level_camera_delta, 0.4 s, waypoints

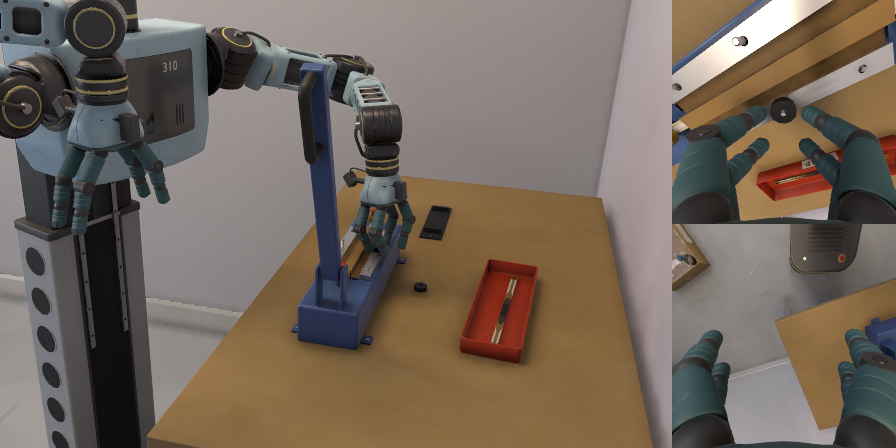R -270 336 854, 0 100 0, 57 0 82, 112, tips 19 -66 131, 19 66 131, -19 66 131, -19 -66 131. L 107 540 1218, 9 99 -9, 70 0 72, 31, tips 19 24 131, 19 -24 131, -19 -23 131, -19 24 131. Base. Camera 640, 1 38 92, 100 -3 0

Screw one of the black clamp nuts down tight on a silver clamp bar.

R500500500 L505503510500429500501t500500500i500500500r500499500
